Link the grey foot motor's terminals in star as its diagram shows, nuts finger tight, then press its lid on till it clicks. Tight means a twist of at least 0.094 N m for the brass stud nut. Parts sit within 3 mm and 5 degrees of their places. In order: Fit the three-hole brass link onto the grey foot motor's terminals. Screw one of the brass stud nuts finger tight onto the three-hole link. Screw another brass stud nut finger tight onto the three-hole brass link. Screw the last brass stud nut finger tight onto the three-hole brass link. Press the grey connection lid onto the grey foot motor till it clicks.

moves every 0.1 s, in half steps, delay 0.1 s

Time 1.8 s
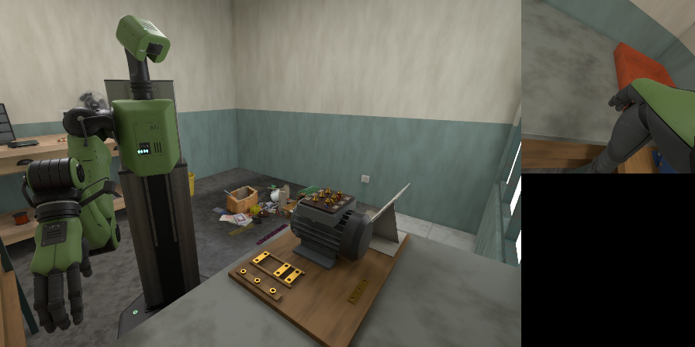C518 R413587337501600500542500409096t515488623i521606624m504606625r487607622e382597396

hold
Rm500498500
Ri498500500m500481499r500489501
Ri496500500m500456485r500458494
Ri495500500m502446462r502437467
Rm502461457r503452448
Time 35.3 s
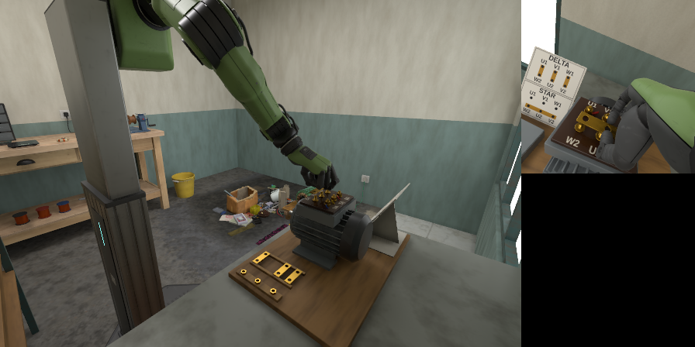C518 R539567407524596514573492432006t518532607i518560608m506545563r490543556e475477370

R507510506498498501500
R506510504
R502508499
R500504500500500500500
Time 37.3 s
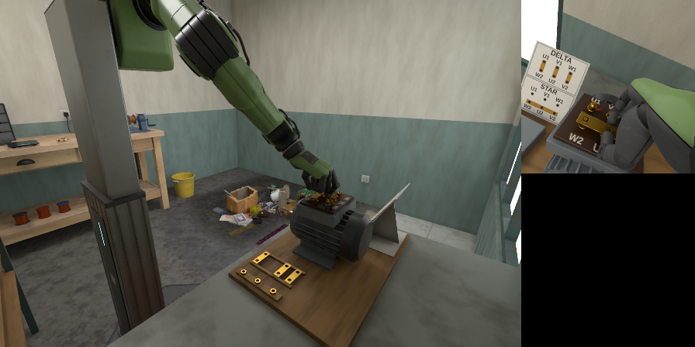C518 R540570407522597514574493433006t517531607i518560608m506545563r490543556e472482372

R500504500
R500506500
R500504500501498502500t500503498i501495497
Rt500501499i500498499
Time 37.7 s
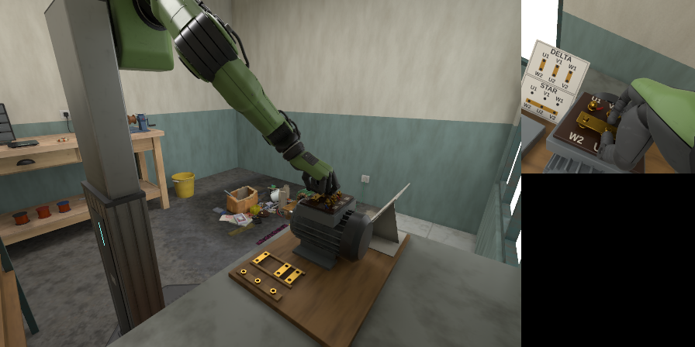C518 R540571407521597514574493433006t517531607i518560608m506545563r490543556e472483372

R500502500t500499500i500501500
Rt500497500i500502500
Ri500503500
Rt500499500
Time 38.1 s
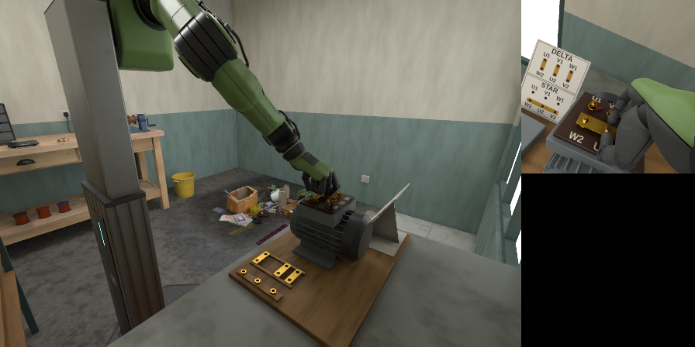C518 R540571407521597514574493434009t517529607i518560607m506545563r490543556e472483372

R500500500
R500494500500502500500t500501500i499502501
R500484500501502497500i499502501
R498474501500500496500m500499503r500499502
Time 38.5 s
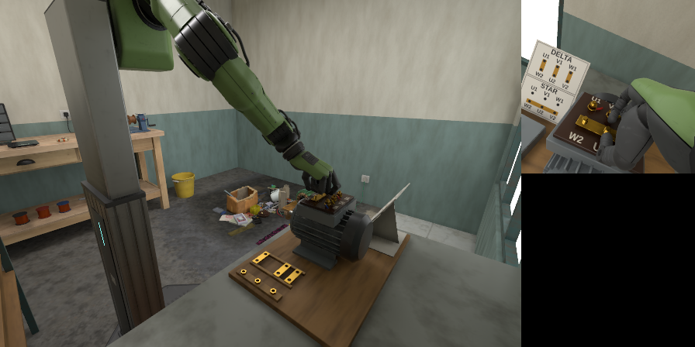C518 R540570407522596514574493433009t517529607i518563608m506545563r490543556e473481371

R498470501500500496500i500501500m500500506r500499505
R498466501500500496500t500501499m500500506r500499505
R498466501500500496500m500500506r500499506
R498478501m500499505r500499505
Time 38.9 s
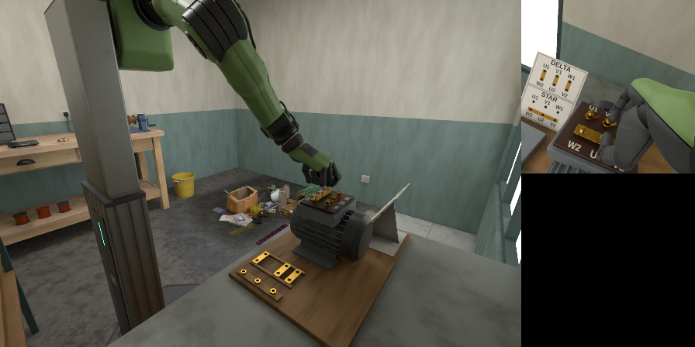C518 R540563407526596514574490433009t517530607i518564608m506544570r490541562e479472370

Rm500500504r500499504
R499500498500502500500
Rm500500501
B499500500
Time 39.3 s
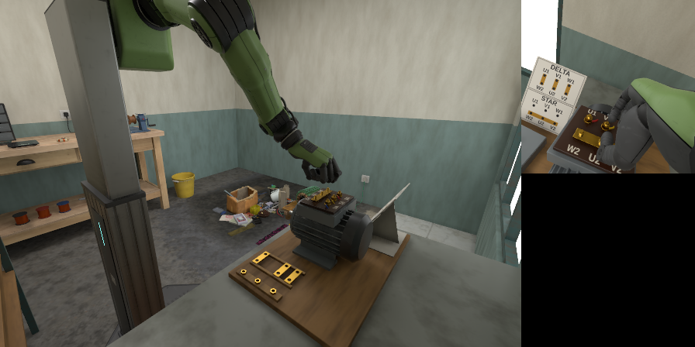C518 R540562407526595514573490433009t517530606i518564608m506544574r490540566e479471370

B493500494
B485500487
B482500483
hold
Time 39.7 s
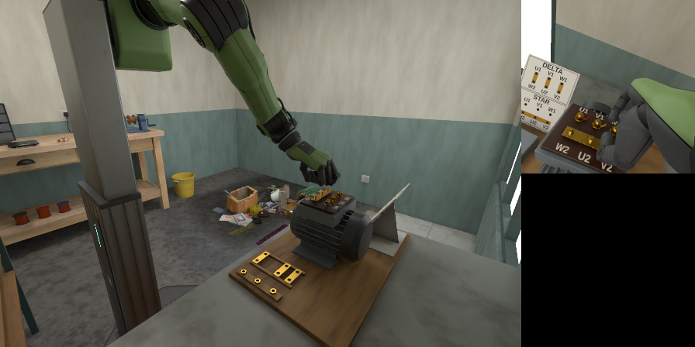C518 R535562400527596513571490431008t517530606i518564608m506543574r490540566e474471364

R497498499
hold
hold
hold
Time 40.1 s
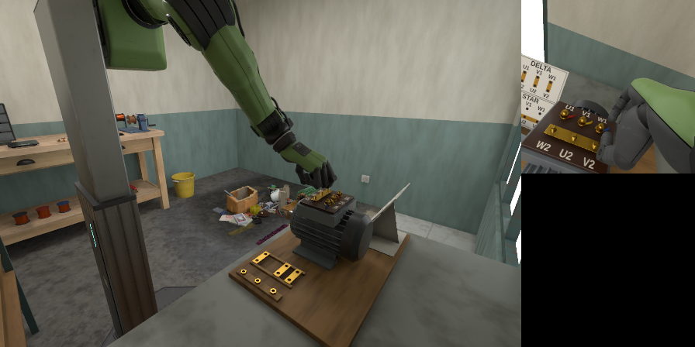C518 R535562399527596513571490430008t517530606i518564608m506543574r490540566e473471363

hold
hold
hold
hold
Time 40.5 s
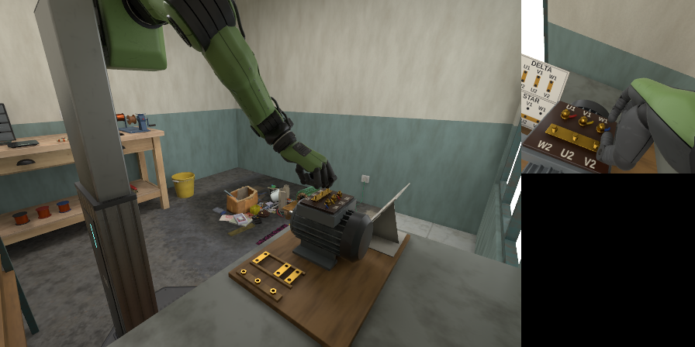C518 R534562398527595513571490430008t517530606i518564608m506543574r490540566e473471363

hold
hold
R476498488495504503500t501498500i500502500
R453502479488508506500
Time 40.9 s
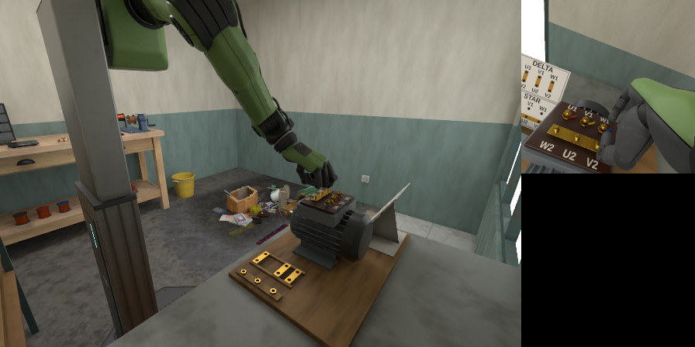C518 R533562398526596512570489430009t517530606i518564608m506543574r490540566e473471363

R432516472487512509500t500498500
R424534469491516513500
R420550467494520514500
R423558467493522517500
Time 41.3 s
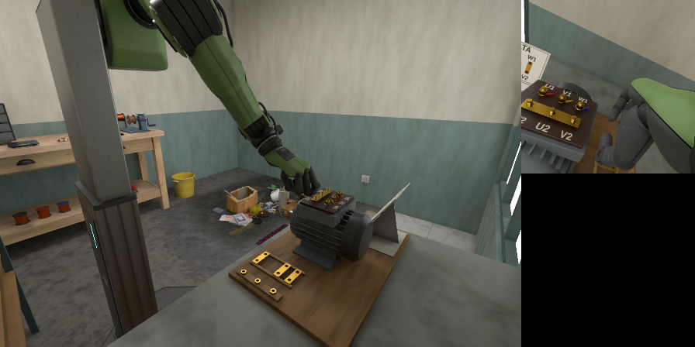C518 R518568391519598502563489423011t517528606i518566608m506543574r490540566e464476361

R426562468491522518500
R429566471492522520500
R432568472492522520500
R433570474490522521500
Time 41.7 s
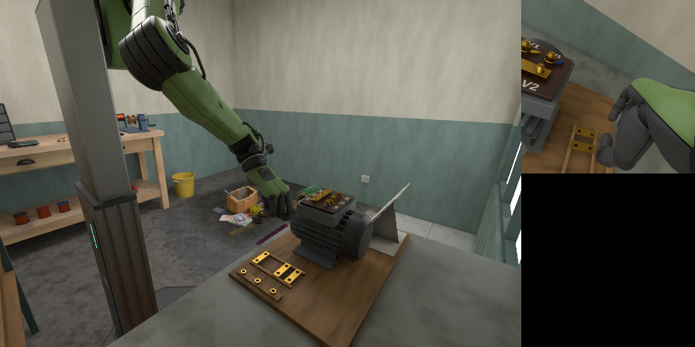C518 R505580385508600495553492416011t517528606i518566608m506543574r490540566e453486363

R435572473490522521500
R437574474492522520500
R440576474493522517500
R445576476497520515500
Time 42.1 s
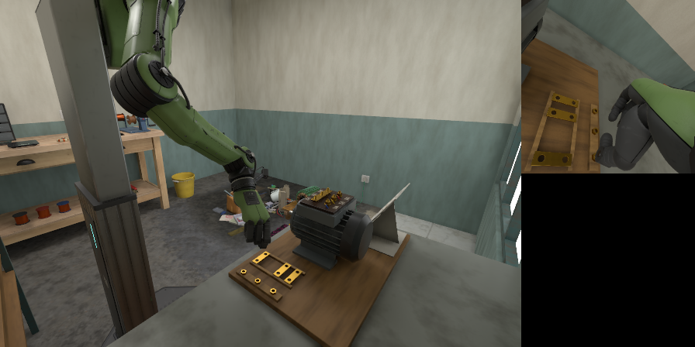C518 R490597378491599489539493408012t517528606i518566608m506543574r490540566e441501372

R458566483499516512500
R472550489501510506500
R487528496502506504500
hold
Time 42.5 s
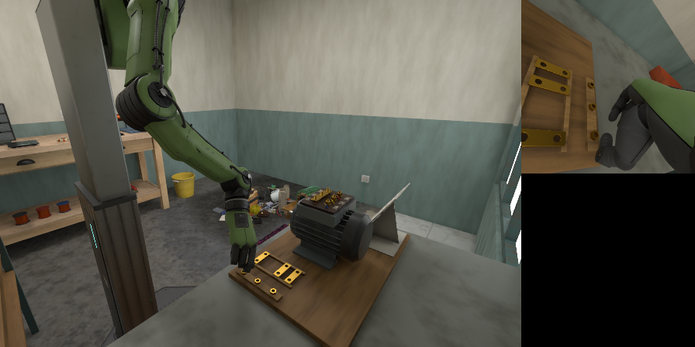C518 R483607376484598490532495405012t517528606i518566608m506543574r490540566e439507377

hold
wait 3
R501500497500500500500
hold
hold
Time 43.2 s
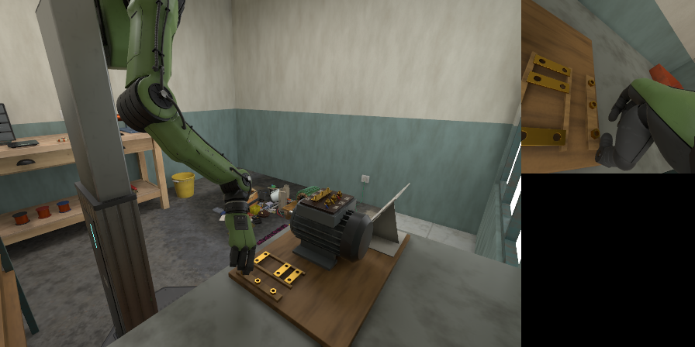C518 R483608375484598490531495405012t517528606i518566608m506543574r490540566e438508378

hold
R503510505501502502500
R504522512503502501500
R503526510504502500500
R502524504
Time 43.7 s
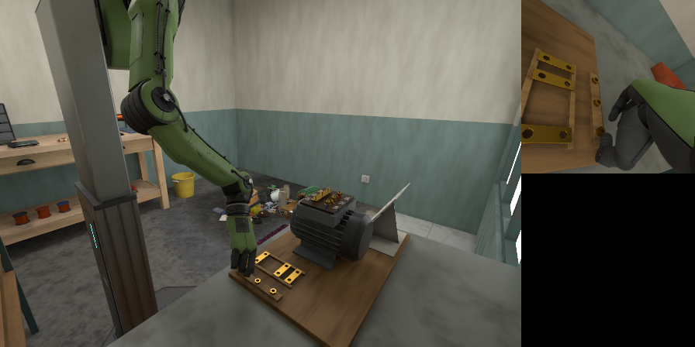C518 R483610377483598491530497405012t517528606i518566608m506543574r490540566e439509380

R500518500503500501500
R498514501
R500508500
hold
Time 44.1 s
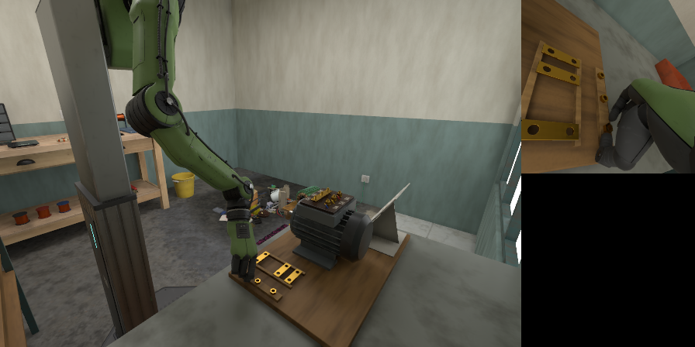C518 R483614376483598493530498405011t517528606i518566607m506543574r490540566e440511383

hold
Rt500504500i500496501
Rt500505500
Ri500495500
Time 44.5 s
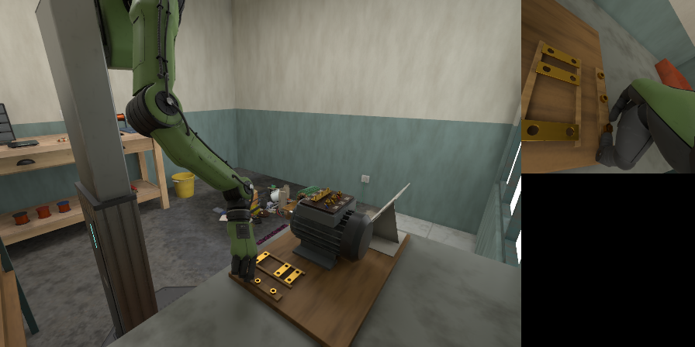C518 R483614376483598493530498405009t517530606i518564607m506543574r490540566e440511383

Ri500495501
R499502503
Rt500502500i500496501
Ri500495500
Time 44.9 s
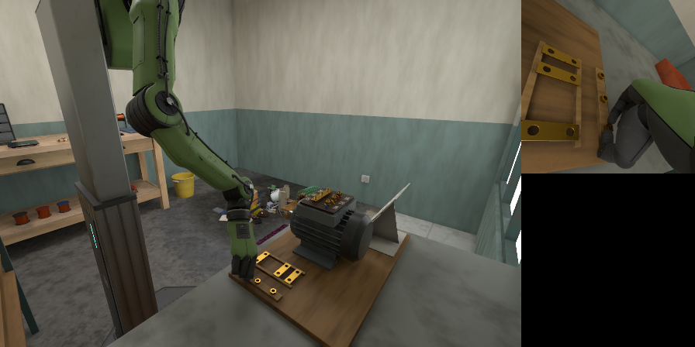C518 R483614376483598493530498405003t517533606i518559608m506543574r490540566e440511383

Rt500499500i500499500
Rt501501498i501498498m500500499r500500499
Rt501504497i501496497m500500497r500500497
Rt501505497
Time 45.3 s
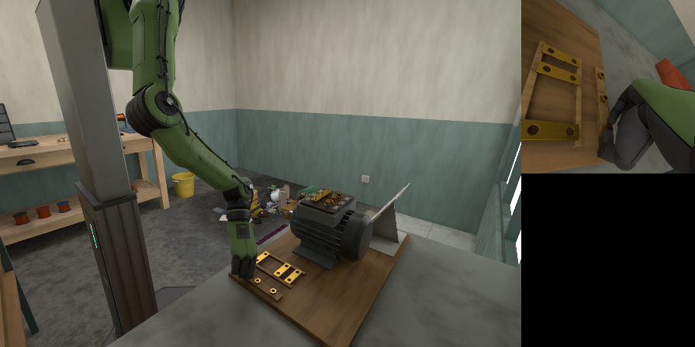C518 R483614376483598493530498405002t518533606i519558607m506543573r490540565e440511383

R501496502t500505498i500495498m500500497r500500497
R501492502m500500497r500500497
R500484500497500499500t500504499i501495499m500500497
R498480501t500502499i500497499m500500497r500500497
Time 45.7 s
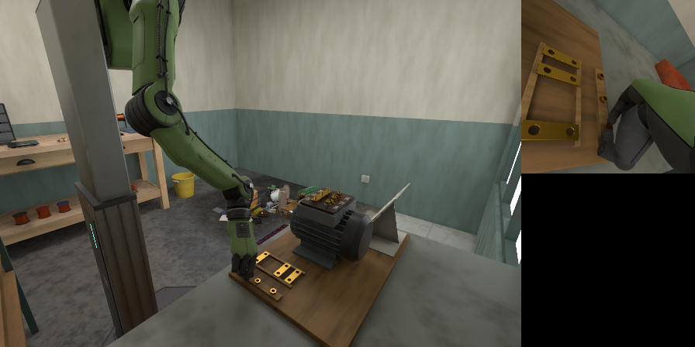C518 R483612377483598493530498405002t518534606i518558607m507543569r490540561e439510382

R498476501496500500500t500501499i500498499m500500497r500501498
R498476501496500500500m500501498
R500484500497500499500r500501500
Rm500500501
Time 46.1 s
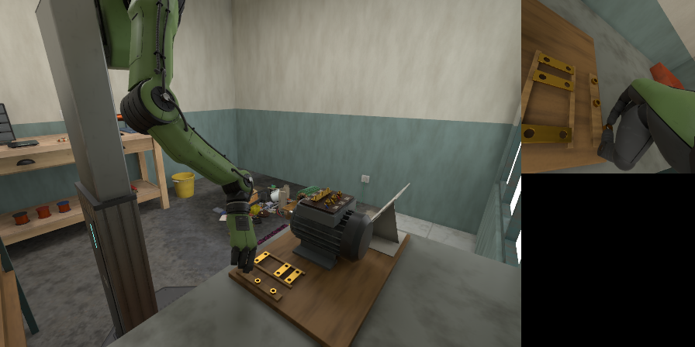C518 R483608377484598490530495405002t518534606i518558608m507544566r490541559e439509380

hold
hold
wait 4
R504472503500492500500
R510444506497484499500
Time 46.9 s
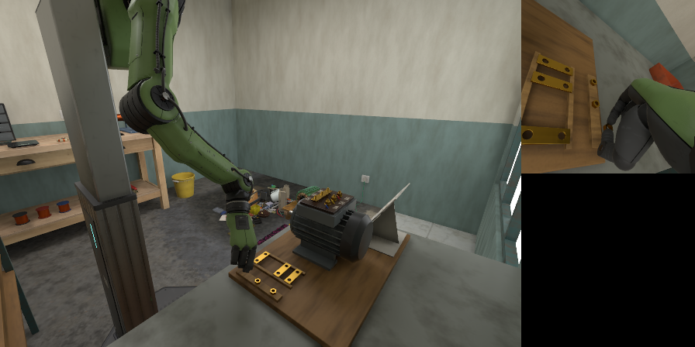C518 R484606377484598490532495405002t518534606i518558608m507544567r490541559e439507378

R521420510497472499500
R531416516500464500500i501497498
R539422519500460500500t500502499i501496498m500501499
R542434521500460500500t500503499i501495498m500501498r500501499
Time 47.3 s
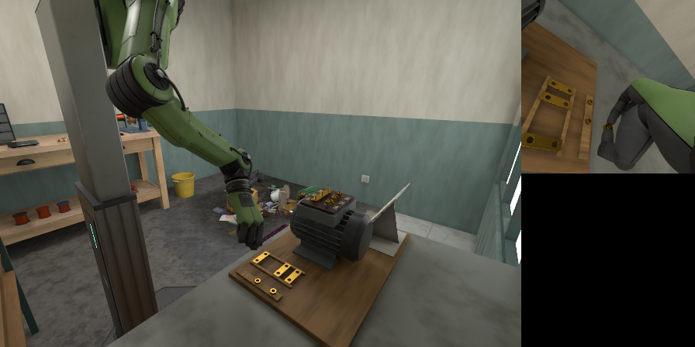C518 R489590379487598486552494415002t518534606i519558607m507544566r490541559e442496368

R545444522501460502500m500501497r500501498
R545450522501458502500t500502499i500497498
R547454521501460502500t500501499i500498499m500499500
R548458523500460500500m500499502r500500501
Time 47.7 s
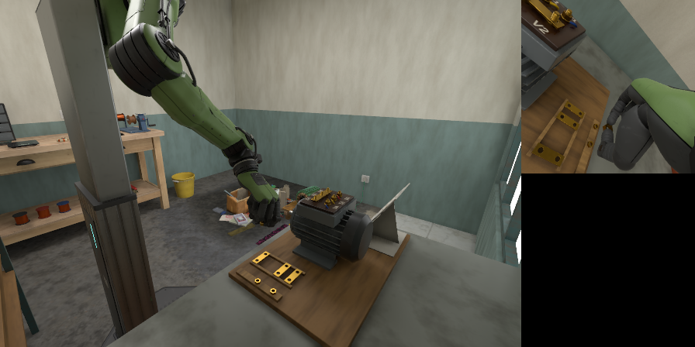C518 R499579384491598483575495434002t518534606i518558607m507545564r490542557e450486362

R550460524500460500500
R552464523498458501500m500500502r500499502
R553466525498458501500
R553470525498460501500
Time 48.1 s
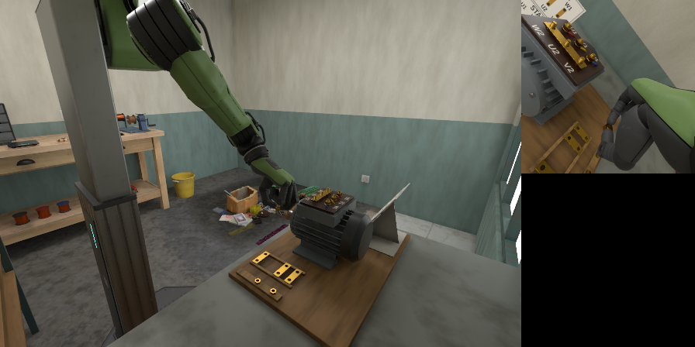C518 R509572389496598480591495458002t518534606i518558608m507544566r490542559e461476360

R554472526496460502500
R555476528496460502500
R557480527496460502500
R557484527496460502500
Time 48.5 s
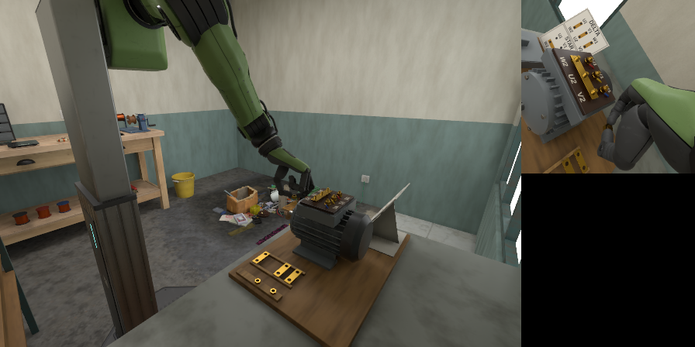C518 R521567394501597477599496486002t518534606i518558608m507544567r490541559e472468362

R558492526498460501500
R557498527501462502500
R547502521504468500500
R535504516505476502500
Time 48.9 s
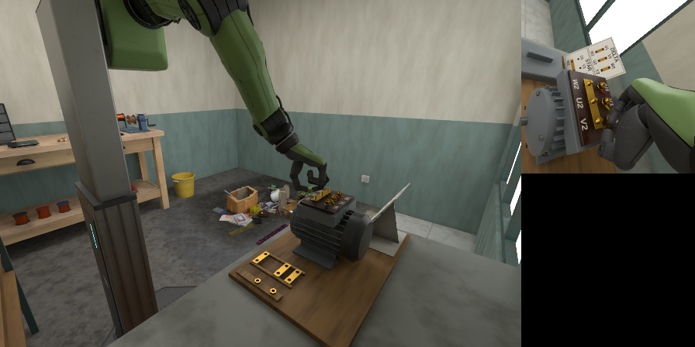C518 R531566399505597477599497510002t518534606i518558608m507544567r490541559e477465364

R521502510504488500500
hold
hold
hold
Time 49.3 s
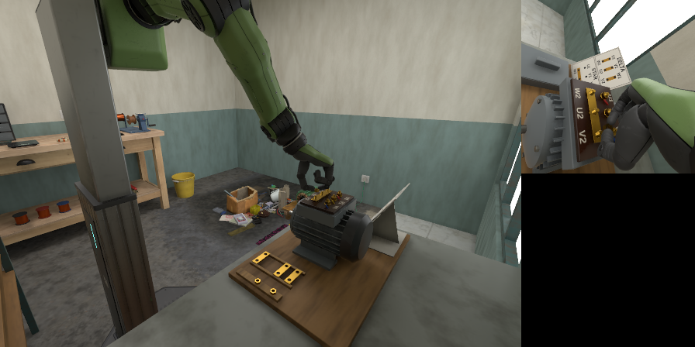C518 R534567400506598480598497517002t518534606i518558608m507544567r490541559e478465364

R499506498t499501500
R496514497t499500500
R496516497m500500501r500500501
R498512501t500502499i501497498
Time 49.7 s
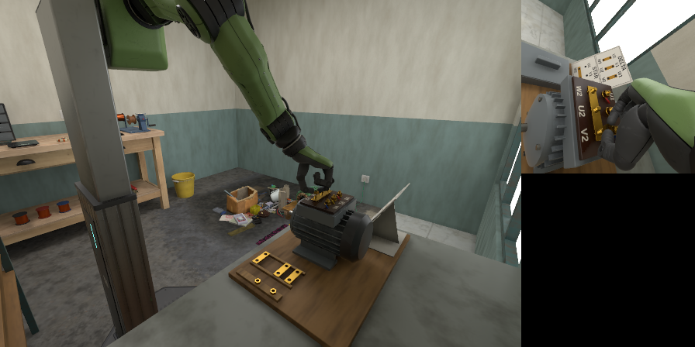C518 R534569400506598480598497517003t517533607i518558608m507544567r490541559e475469364

R500508500
R501506502
R501506502
R498506501
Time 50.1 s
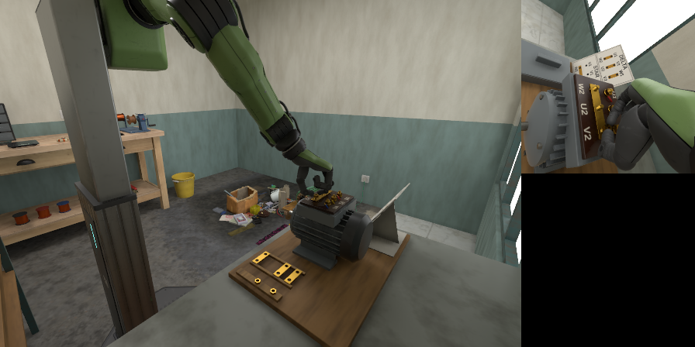C518 R534570400506598480598497517002t517534606i519558607m507544567r490541560e473472364

Ri500496499
R500506500502504499500t501502499r500500499
R500504500504512498500t501503499m500500499
R499504498504522495500i501495498m500500498r500501498
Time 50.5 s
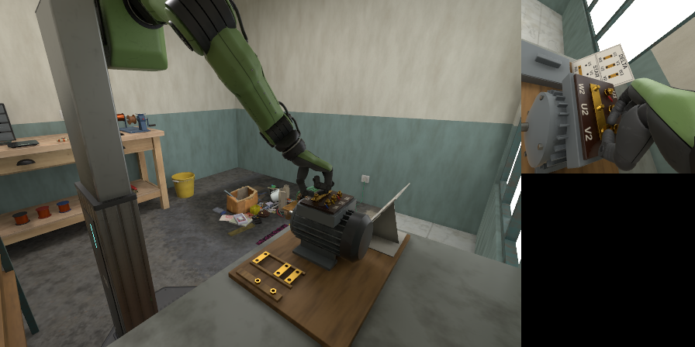C518 R534570400506598481599497515002t517534606i518558607m507544567r490541560e472472364

R499504498508538494500t501504499i501494498m500500497r500501498
R499504498513554491500r500501498
R499504498518568486500m500501498r500501498
R496502497520578486500
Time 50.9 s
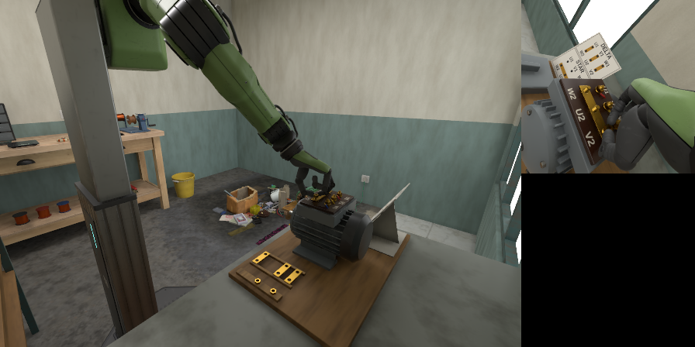C518 R534570400507599487597490479002t516534606i518558607m507544564r490543557e468480365

R496502497520584483500
R496502497521586480500
R496502497520586478500
R495502498518588478500
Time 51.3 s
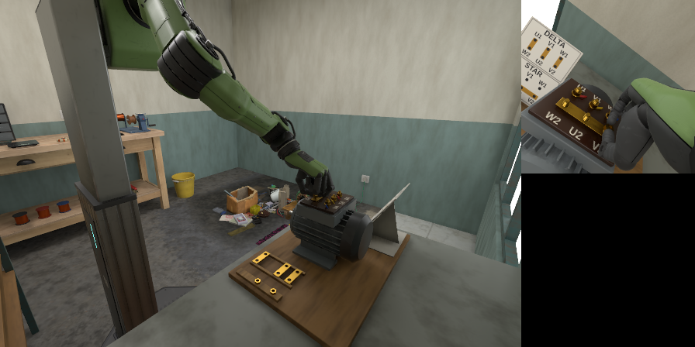C518 R534571400514599495573486433002t517534606i518558608m507545563r490543556e464490370

R496502500515588477500
R496502500514586475500
R496502500510584475500
R496500502506578477500
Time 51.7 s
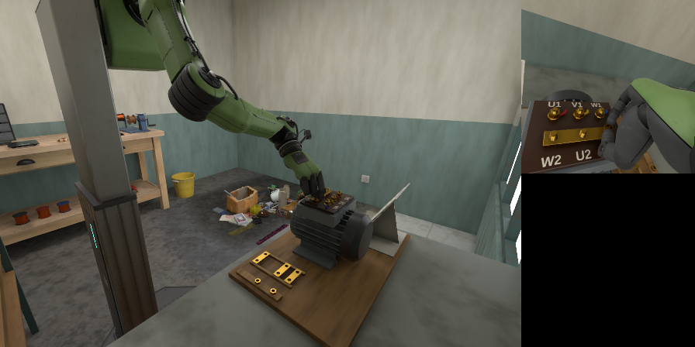C518 R533571400527596494519488403002t517534606i518558608m507545563r490543556e464502380

R496500502502568481500
R496502502499554485500
R498502501499540489500
R498500501499526494500
